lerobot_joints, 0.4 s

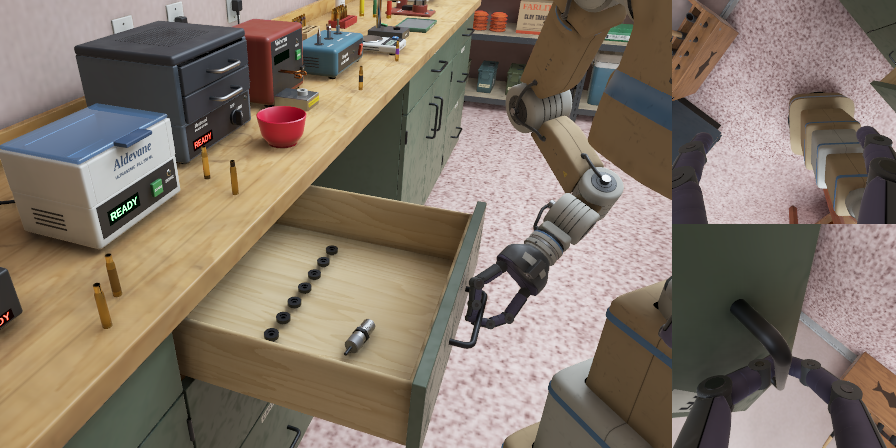R joints -13 36 -84 101 69 -13 -120, 225 -209 42, 84 15 -52, -51 51 -69, 0, tips 0 -8 145, 0 2 143. L joints 135 17 -134 73 -78 48 -135, 453 280 437, 0 0 -100, 0 -100 0, 126, tips 0 75 146, 0 -74 147. Torso joints 537. Camera 717 340 637, -35 -79 -51, -91 40 0
{"right_j1.pos": -12.8, "right_j2.pos": 35.8, "right_j3.pos": -84.1, "right_j4.pos": 100.7, "right_j5.pos": 68.5, "right_j6.pos": -13.1, "right_j7.pos": -120.4, "right_grip.pos": 0, "right_thumb_x.pos": 0.0, "right_thumb_y.pos": -7.7, "right_thumb_z.pos": 145.0, "right_index_x.pos": 0.0, "right_index_y.pos": 2.5, "right_index_z.pos": 143.1, "left_j1.pos": 134.8, "left_j2.pos": 16.7, "left_j3.pos": -133.7, "left_j4.pos": 73.1, "left_j5.pos": -77.7, "left_j6.pos": 47.6, "left_j7.pos": -135.0, "left_grip.pos": 100, "left_thumb_x.pos": 0.0, "left_thumb_y.pos": 74.6, "left_thumb_z.pos": 146.0, "left_index_x.pos": 0.0, "left_index_y.pos": -74.0, "left_index_z.pos": 146.6, "t1.pos": 537.0}

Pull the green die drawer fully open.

{"right_j1.pos": -14.9, "right_j2.pos": 33.2, "right_j3.pos": -85.1, "right_j4.pos": 99.8, "right_j5.pos": 70.1, "right_j6.pos": -11.4, "right_j7.pos": -122.4, "right_grip.pos": 0, "right_thumb_x.pos": 0.0, "right_thumb_y.pos": 14.3, "right_thumb_z.pos": 131.6, "right_index_x.pos": 0.0, "right_index_y.pos": -23.2, "right_index_z.pos": 126.5, "left_j1.pos": 135.0, "left_j2.pos": 17.1, "left_j3.pos": -133.5, "left_j4.pos": 73.7, "left_j5.pos": -77.7, "left_j6.pos": 47.4, "left_j7.pos": -134.8, "left_grip.pos": 100, "left_thumb_x.pos": 0.0, "left_thumb_y.pos": 74.6, "left_thumb_z.pos": 146.0, "left_index_x.pos": 0.0, "left_index_y.pos": -74.0, "left_index_z.pos": 146.6, "t1.pos": 537.0}
